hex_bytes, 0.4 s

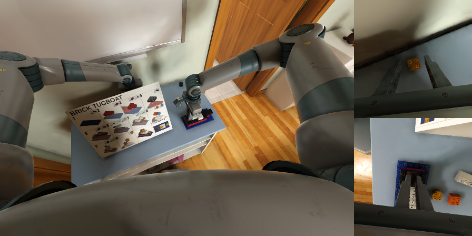R 73 650 372, 0 100 0, -36 0 93, 11. L -274 683 570, -5 95 31, 99 0 15, 56. Base. Head -5 61. Camera 717, 0 87 49, 100 0 0

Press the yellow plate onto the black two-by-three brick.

8017FB7FD800800800E8C7CE7FD88C7F87F781B8F5800800800800800
